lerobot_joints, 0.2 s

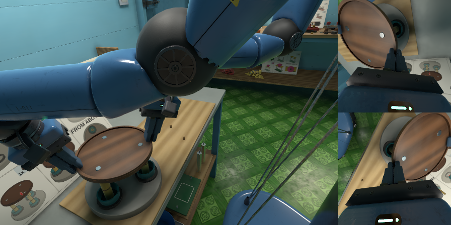R joints -47 17 82 -3 -78 91, 451 172 160, 27 22 -94, 64 69 35, 7. L joints 20 34 53 15 -101 -49, 569 330 159, -13 -32 -94, 48 81 -35, 7. Torso joints 774. Base. Camera 212 497 477, 40 -75 -53, -90 -43 -7
{"right_j1.pos": -47.3, "right_j2.pos": 16.5, "right_j3.pos": 81.6, "right_j4.pos": -2.7, "right_j5.pos": -77.8, "right_j6.pos": 90.6, "right_grip.pos": 8, "left_j1.pos": 19.8, "left_j2.pos": 34.4, "left_j3.pos": 53.0, "left_j4.pos": 15.3, "left_j5.pos": -101.1, "left_j6.pos": -48.9, "left_grip.pos": 8, "t1.pos": 774.5, "forward.pos": 0.0, "left.pos": 0.0, "turn_left.pos": 0.0}

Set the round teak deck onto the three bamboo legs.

{"right_j1.pos": -47.4, "right_j2.pos": 16.4, "right_j3.pos": 80.6, "right_j4.pos": -2.9, "right_j5.pos": -76.9, "right_j6.pos": 90.2, "right_grip.pos": 0, "left_j1.pos": 19.8, "left_j2.pos": 34.7, "left_j3.pos": 51.5, "left_j4.pos": 15.5, "left_j5.pos": -99.8, "left_j6.pos": -48.9, "left_grip.pos": 0, "t1.pos": 774.5, "forward.pos": 0.1, "left.pos": -0.1, "turn_left.pos": 0.0}
